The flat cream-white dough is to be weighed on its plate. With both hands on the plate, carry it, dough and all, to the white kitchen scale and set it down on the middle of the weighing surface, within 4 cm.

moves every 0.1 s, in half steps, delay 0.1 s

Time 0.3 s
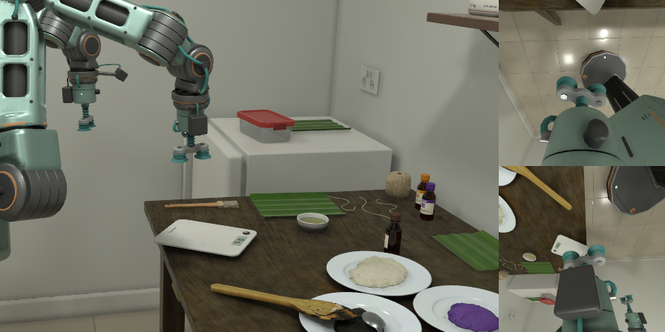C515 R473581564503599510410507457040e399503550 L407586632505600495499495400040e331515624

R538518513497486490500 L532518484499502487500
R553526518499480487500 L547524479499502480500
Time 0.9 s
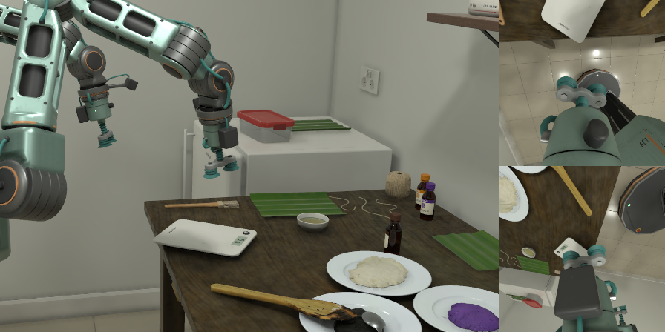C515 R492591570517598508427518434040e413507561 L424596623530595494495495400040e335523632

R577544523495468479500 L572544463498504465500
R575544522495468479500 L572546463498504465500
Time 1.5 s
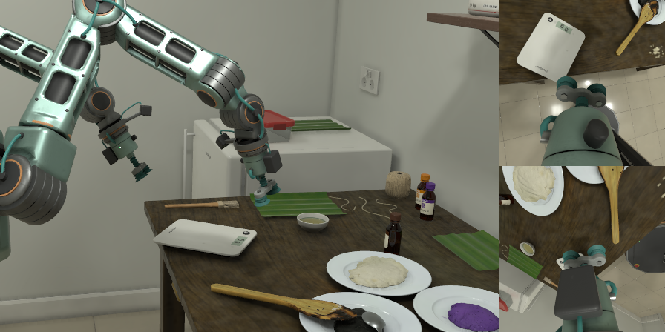C515 R513604577533594511456526414040e429516571 L445610613559580491490496401040e345535638

R571552521495468479500 L569554466498502465500
R571552521495470479500 L566554468500502466500
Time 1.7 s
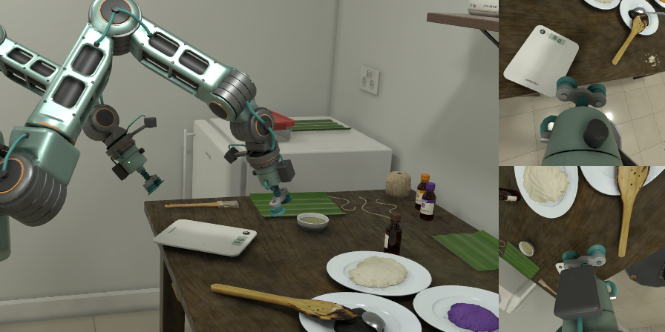C515 R523611580539591514471527408040e438523576 L454617608571570489488497401040e352545640

R569552522495470479500 L564554467500504466500
R567552521495468479500 L561554470500504468500
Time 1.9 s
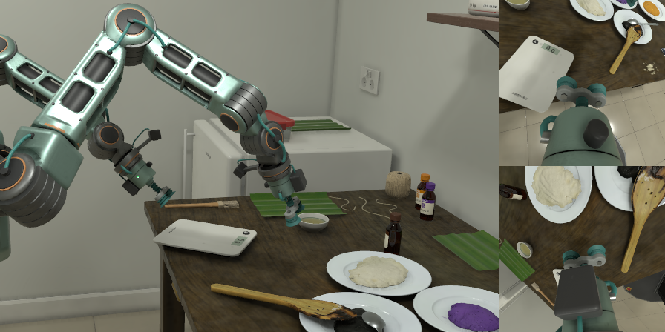C515 R529615581543589516480527406040e441526577 L459621606576564489487498401040e355549640

R561548519497470480500 L553548473499502470500
R552542516498476482500 L545542479499502474500
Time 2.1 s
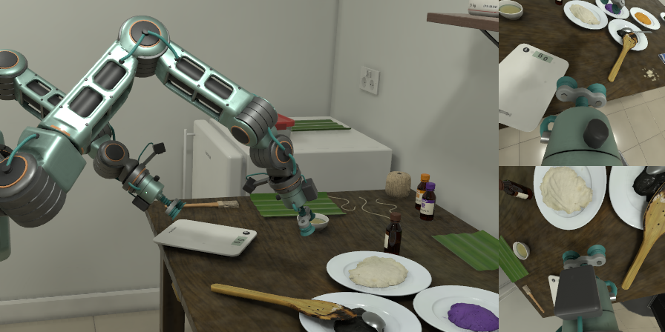C515 R537622584548585521496526403040e450534579 L467628602584553487486499401040e361561640

R538530513499482487500 L532532482501502481500
R525520507499488491500 L521520489501502487500
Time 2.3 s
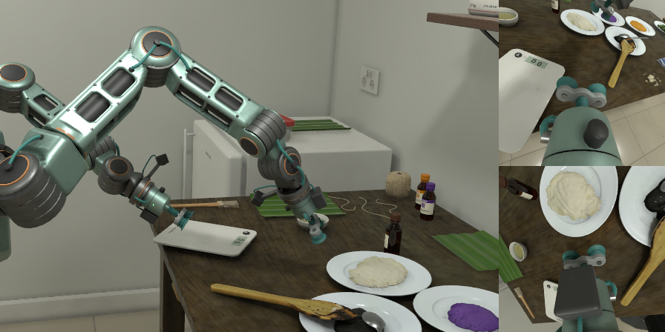C515 R541625585550584523502525403040e452536579 L470631600587548487485500401040e363565640

R514510503500492496500 L510512495501500492500
L503506497500500496500
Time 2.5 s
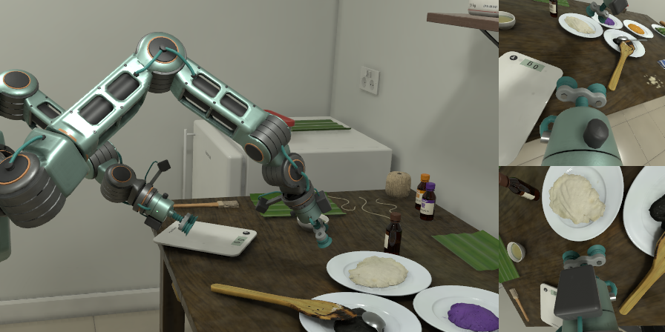C515 R543627586551583524507525403040e455539579 L472632599589544486485500401040e365569639

R500500500 L501500498
hold
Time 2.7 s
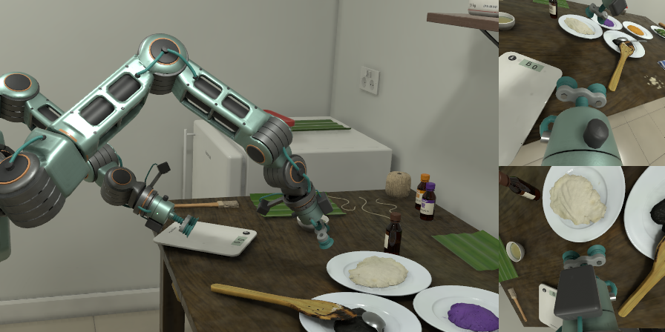C515 R544627586551582525508525403040e456539579 L472633599589543487485500401040e365570639

hold
R503502503499500504500
R509508505496500511500
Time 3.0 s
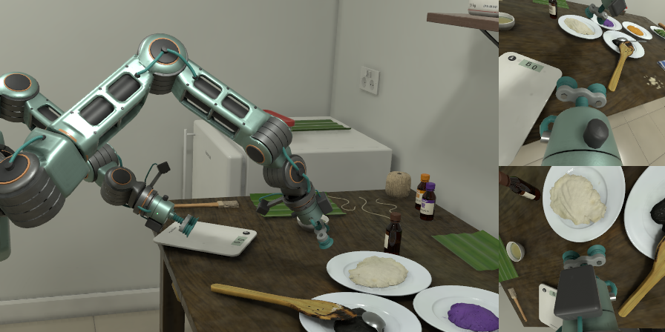C515 R544627586551582525508525403040e456539579 L472633599589543486485500401040e365570639

R514516508492500521500
R519522512489498530500
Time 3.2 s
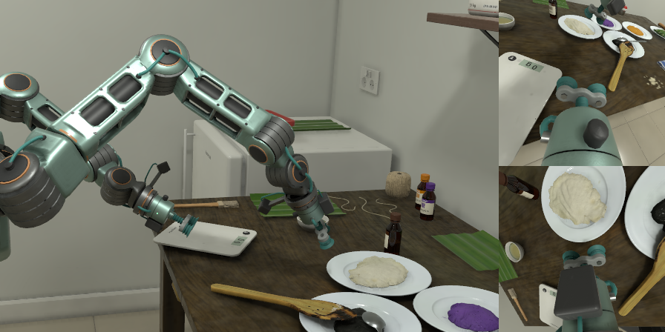C515 R544628587548584524507523403040e457540578 L472633599589543486485500401040e365570639

R521524512489498534500
R521526512489498534500
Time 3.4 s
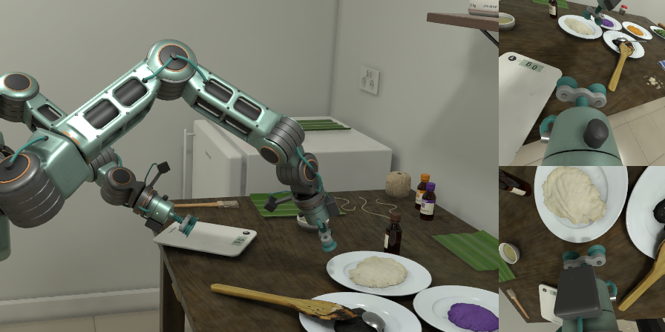C515 R547631588536591519505519402040e465544574 L472633599589543486485500401040e365570639

R521528512488498536500
R519528512486498535500
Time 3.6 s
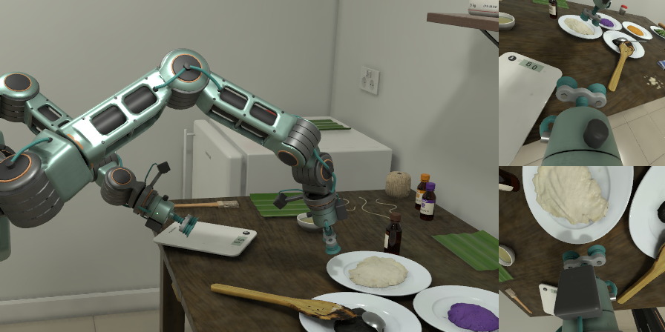C515 R549634589524596515503515401040e473550569 L472633599589543486485500401040e365570639

R518530509486498535500
R513532509489498534460
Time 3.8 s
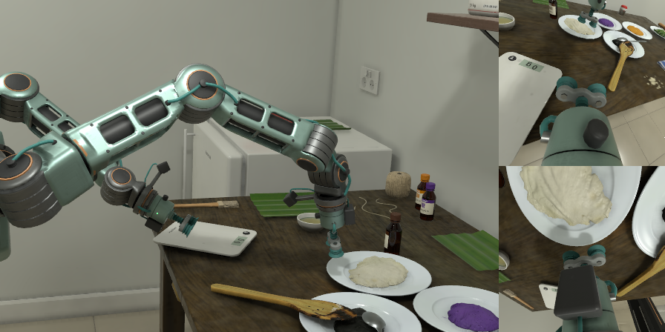C515 R551637591510599510502510401040e481558563 L472633599589543487485500401040e365570639

R512532507489498534500
R511530504488498532500
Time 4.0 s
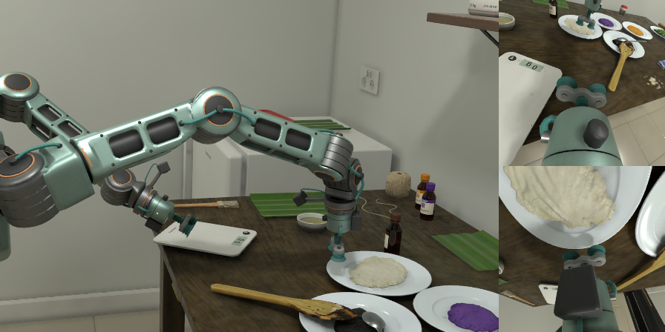C515 R552641592497600506502506400040e488570556 L472633599589543487485500401040e365570639

R508526497491500524500
R500528496495502513500
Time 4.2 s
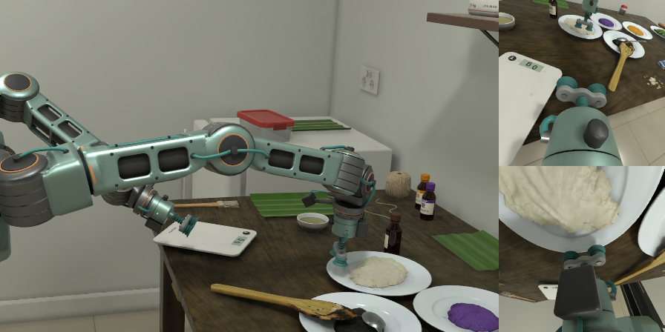C515 R554644592486599501502501400000e491583553 L472633599589543487485500401040e365570639

R493528502498500506500
R492524503
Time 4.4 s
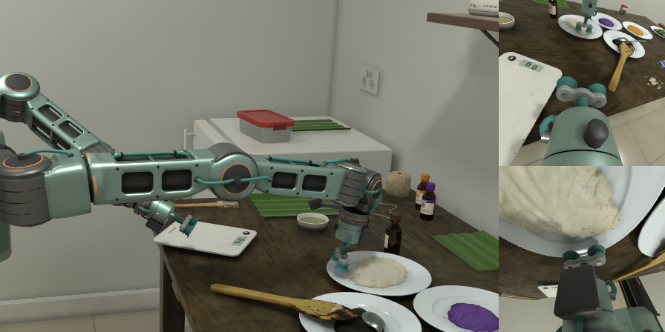C515 R554647592483599500502500400000e491585553 L472633599589543486485500401040e365570639

R497518503
hold
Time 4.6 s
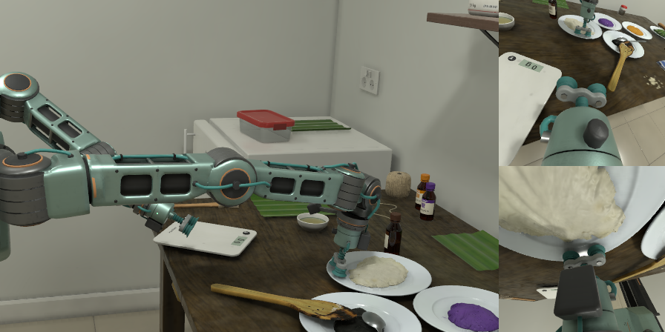C515 R553650592482598499502500400000e491588553 L472633599589543486485500401040e365570639

R500502500
hold
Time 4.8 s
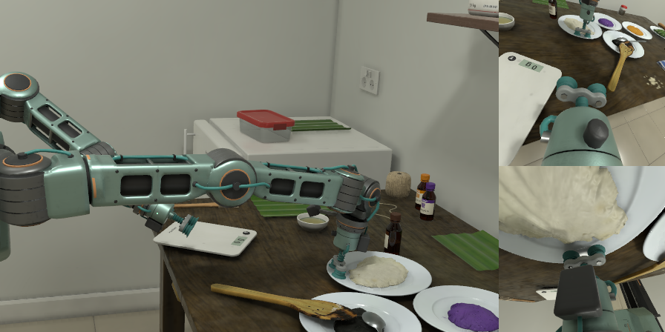C515 R553650592482598500502500400000e491588553 L472633599589543486485500401040e365570639

hold
hold
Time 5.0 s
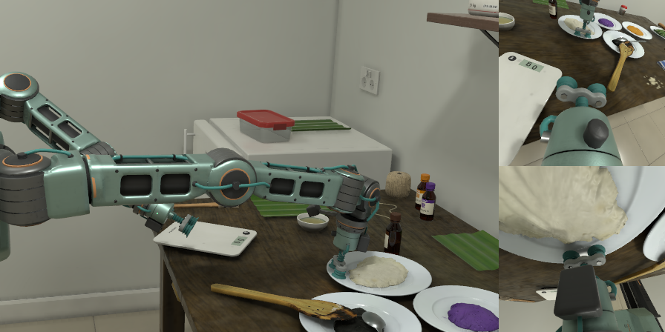C515 R553650592482598500502500400000e491588553 L472633599589543486485500401040e365570639

R490502498500492500500 L503502499
R480502497500482500500 L505504498
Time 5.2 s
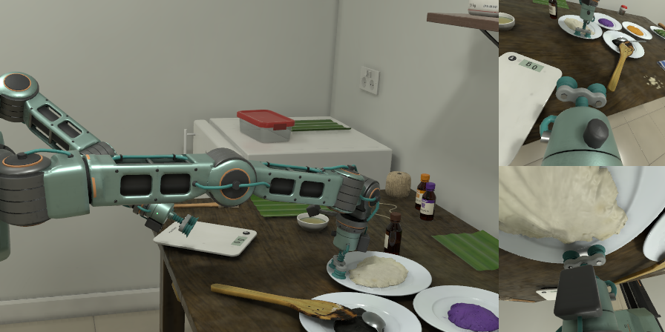C515 R552650592483598499504500400000e491586553 L472633599589543486485500401040e365570639

R469502492500472500500 L507504498
R461502489499466502500 L508504501
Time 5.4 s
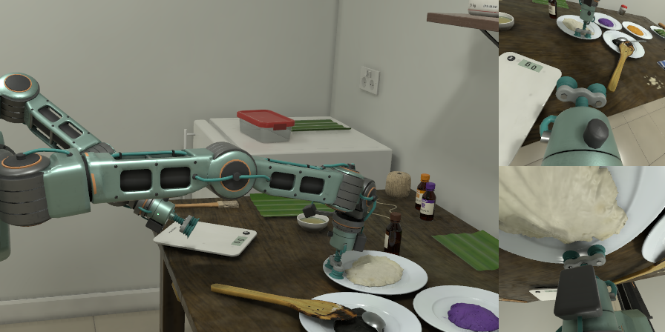C515 R550650591483599498511500401000e491584553 L472633599589543486485500401040e366571639

R458504486499462502500 L509504499
R459504484499462502500 L509504499
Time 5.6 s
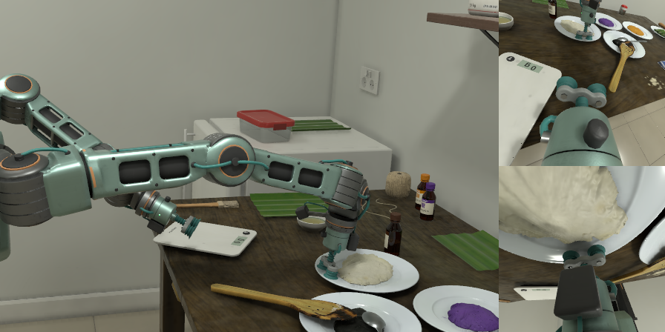C515 R545650590484599495528500404000e489577556 L474634599589543486485500401040e366571638

R460504480499462502500 L511506500
R463504479499462502500 L511508498
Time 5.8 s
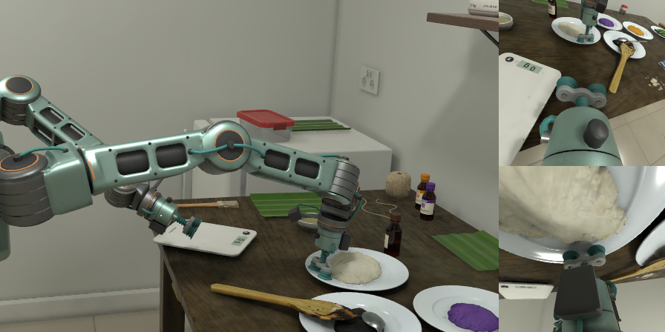C515 R541650588484598493541500409000e486573561 L475634599589543486485500401040e367572638

R466504478500462500500 L511508498
R468504477500462500500 L511506498
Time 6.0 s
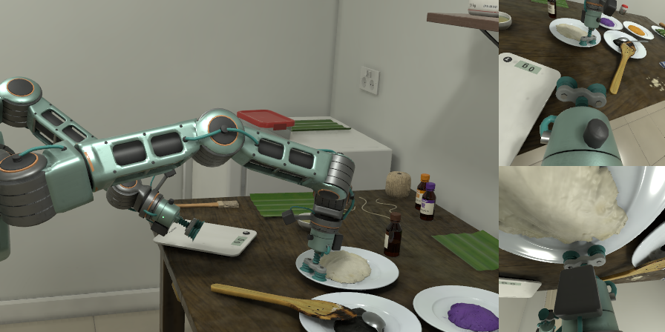C515 R538650586485598491551500414000e485572563 L475635598589543486485500401040e368573637

R468504477499460502500 L513506499
R471504476499460502500 L513508499e508516495
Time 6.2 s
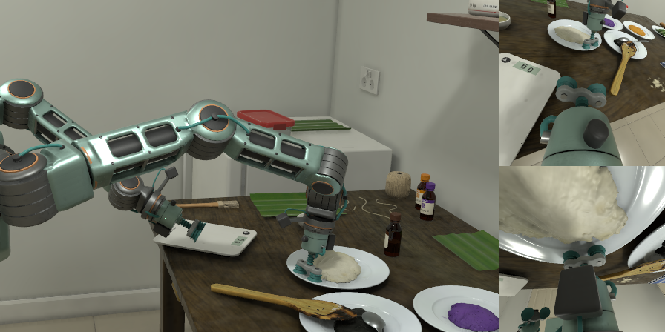C515 R535650584486598489563500422000e480569569 L477635598589543486485500401040e368574637

R473504475500462500500 L514508497e508522497
R475504475500462500500e463490541 L514508497e503524497
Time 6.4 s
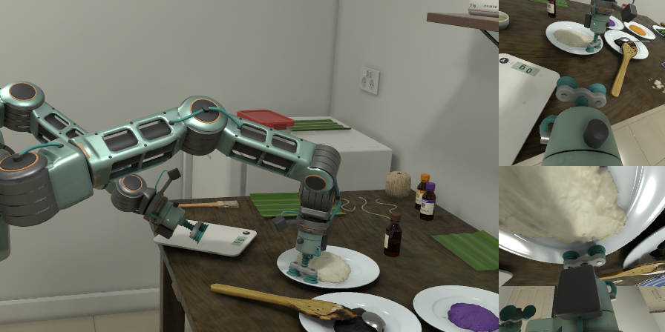C515 R532650581488598487573500432000e476568575 L478636598589543486485500401040e369575636

R476504474498462499500e464486533 L514506497e507520498
R476504474500460500500e466492532 L513506499
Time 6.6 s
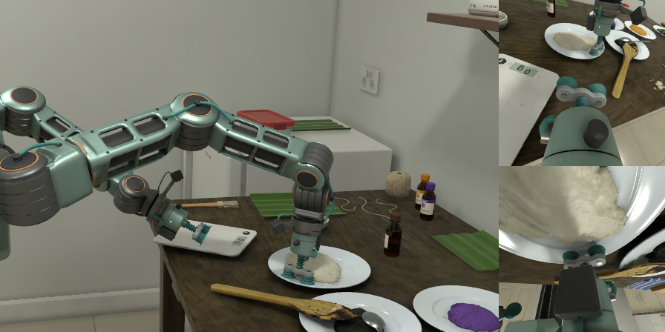C515 R529650578490599486584500446000e470566581 L480637598589543486485500401040e370579635

R480502475504462501500e472502528 L513506499
R483502476510464502500 L511506498
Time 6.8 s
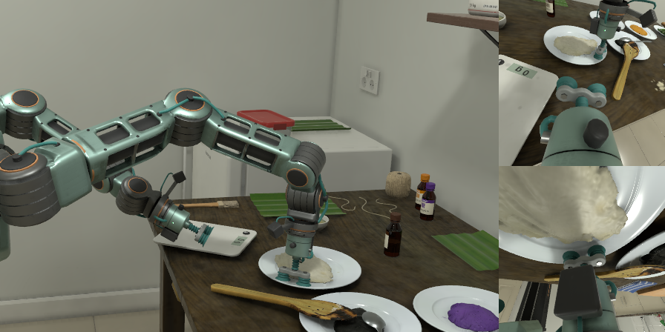C515 R526650575493599486591501459000e467566584 L482638598589543486485500401040e371580634

R484502479516466504500e493488502 L510506497
R484500479518466503500e500480494 L510506497e503516497
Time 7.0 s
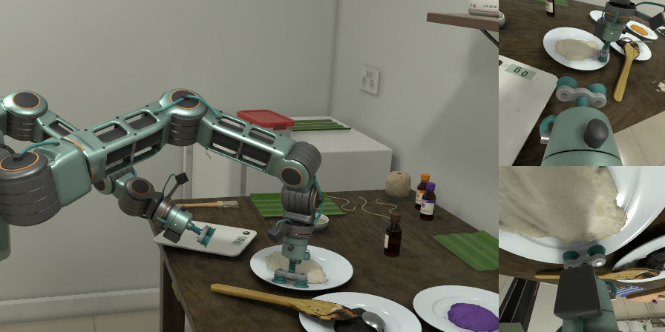C515 R525650574493599488595503468000e466567585 L482638598589543486485500401040e371580634

R484500479521466502500 L509504499e499522502
R488496480520466499500e504480489 L506502500e499520502
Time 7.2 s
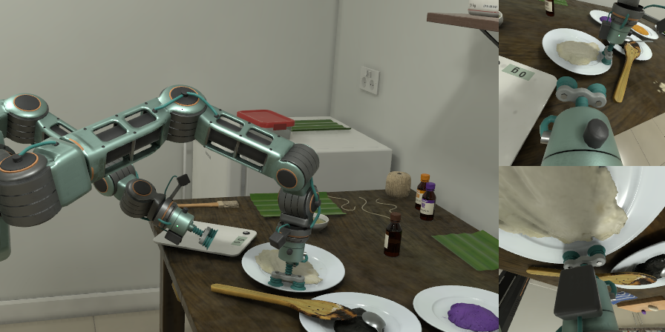C515 R523650571493600496599506484000e466564585 L484639597589543486485500401040e372583634

R492486488518466498500e504470484 L504502500
R497472497514464497500 L505502498
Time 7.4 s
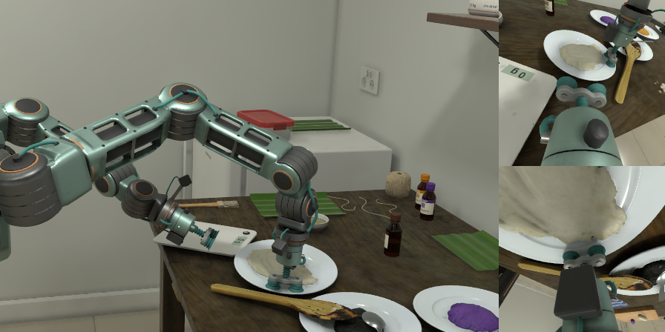C515 R522650570493600499600507494000e466563584 L484639597589543486485500401040e372584634

R499464504511464494500 L505502498
R496466509507464492500 L503502499
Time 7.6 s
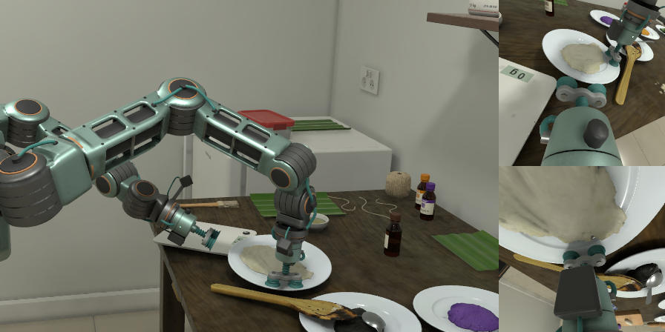C515 R522647569495600502600505508000e466561583 L485640597589543486485501401040e372584633

R493468512507470494500 L502500501
R492476510506478496500e489482502 L503500499
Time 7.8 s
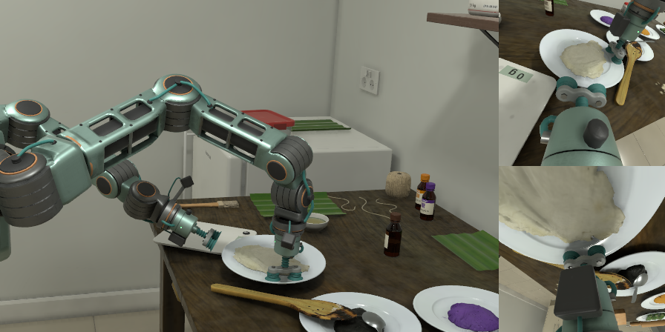C515 R521644571498600503597501523000e462559586 L485640597589543486485500401040e372585633

R496488505504488500500e498484495
Re502490494
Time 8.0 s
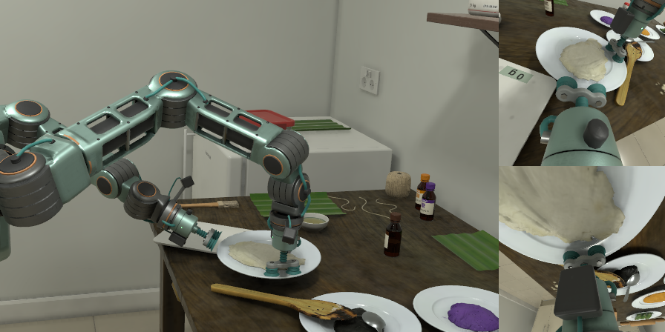C515 R521642572499600503596500528000e461558586 L486640597589543486485500401040e372585633

hold
R498496499506500502500
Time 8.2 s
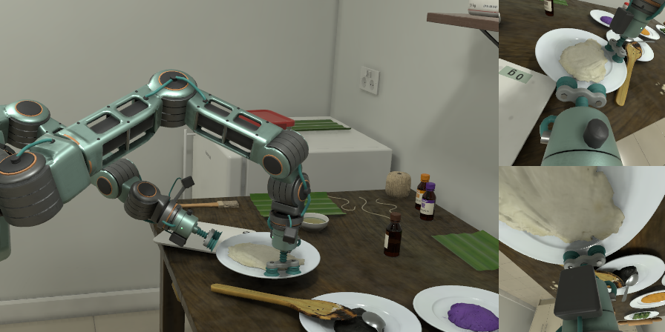C515 R521643572499600502596500528000e461557586 L486640597589543486485500401040e373585633

R498494499 L498502499
R498492499504500501500 L496520499
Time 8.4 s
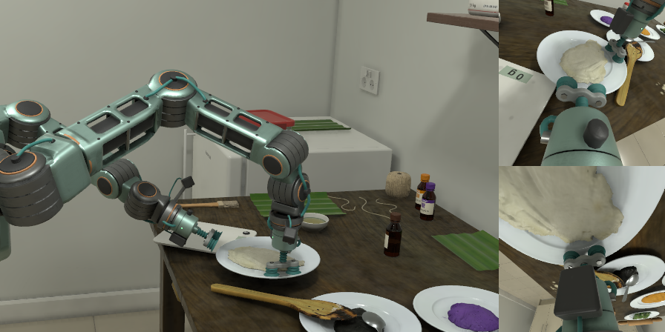C515 R521643572499600503596500528000e461557586 L486640597589543486485500401040e373585633

R500490500500500500500 L496538499e497536503
R500490500498498499500 L503530497e501540498
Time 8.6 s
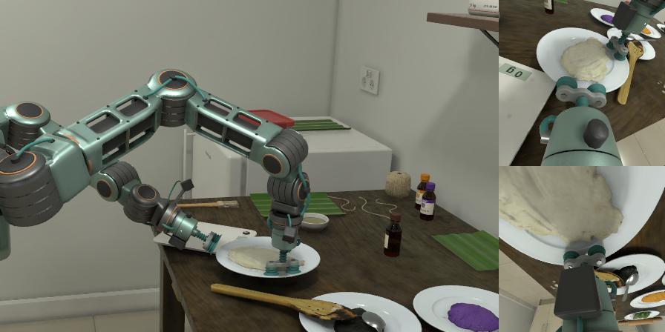C515 R521642572499600501596500528000e460557587 L485644597589543486485501401040e373588633

R499492502500498500500 L511512498e502530494
R497490501 L516496498e506510490
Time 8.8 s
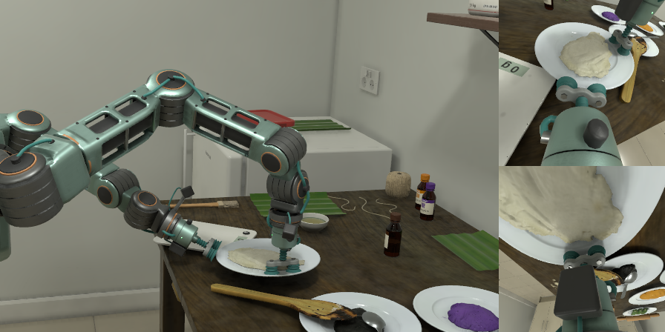C515 R521641572500600499596500528000e459557587 L486645597589543486485500401040e373592632

R495488502 L513490499
R489482511 L506480507
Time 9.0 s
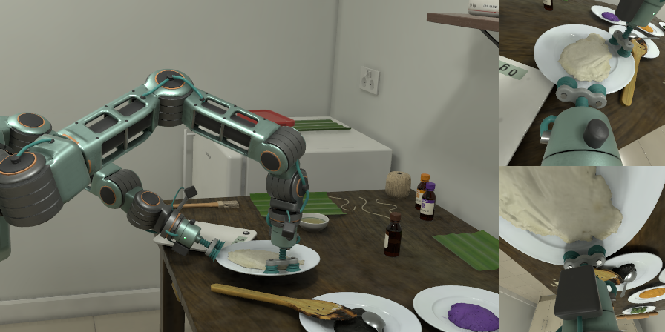C515 R521641572500600499596500528000e459557588 L488645597589543486485500401040e374592631

R483482517 L497476514
R486486514 L494482510
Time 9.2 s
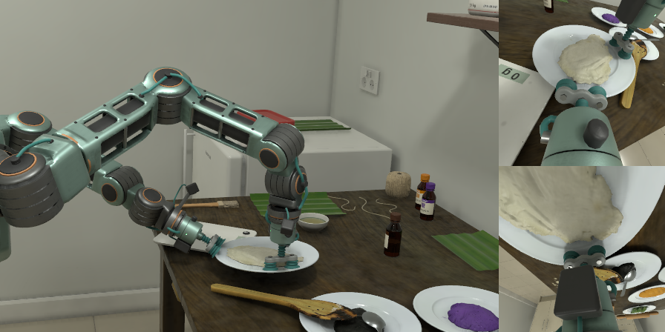C515 R520640573500600499596500528000e458556588 L488643598589544486485501401040e373591631

L499490504
hold
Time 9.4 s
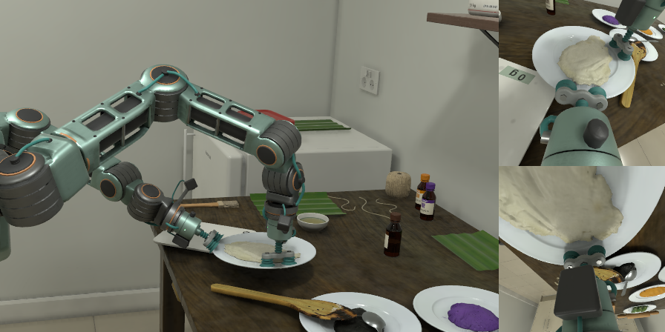C515 R519639574500600499596500528000e457555588 L487642599589543486485500401040e372590633

hold
R486496514 L490494509
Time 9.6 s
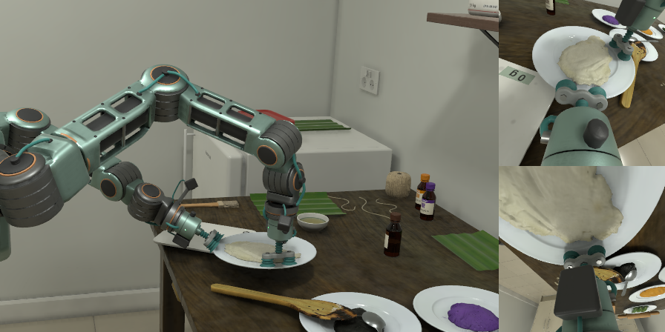C515 R519639574500600499596500527000e457555588 L487642599589544486485500401040e372589633

R474494529 L478488524
R460494542 L466484538
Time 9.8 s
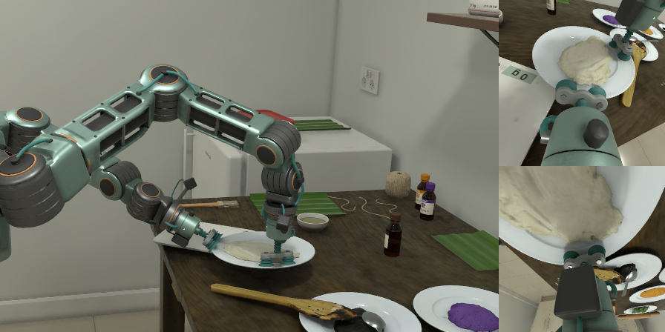C515 R517638577500600499596501528000e454555590 L485641601589544487485501401040e370588636

R452496552 L455482549
R443498564 L447484559
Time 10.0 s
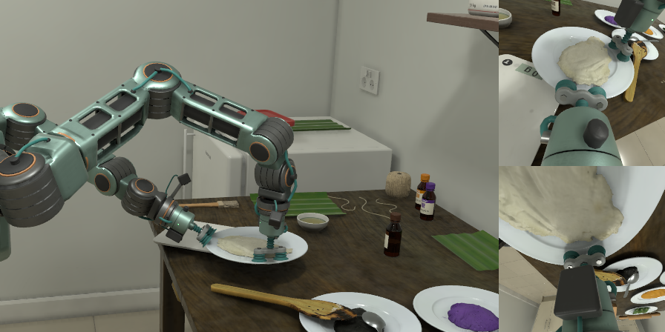C515 R512638582499600500596501527000e450554592 L480640606589544486485501401040e366586641

R437496570 L443486566
R431496572 L439488571
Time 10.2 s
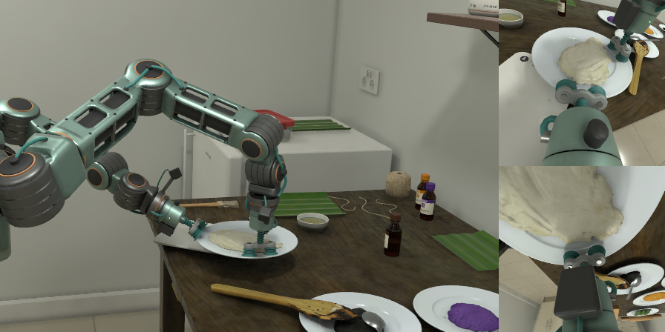C515 R506638589499600500596501527000e444553595 L474639613589544486485501401040e360585647

R431498574 L439490571
R433502575 L439496571
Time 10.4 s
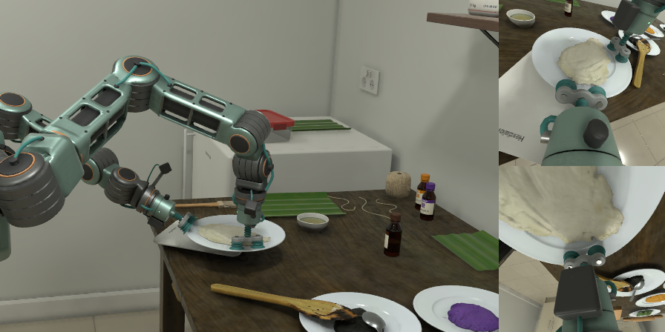C515 R499638597499600500596501527000e437552598 L467638621589544486485501401040e353583653

R433504573e433490517 L439500571
R434506571e447474503 L439506569
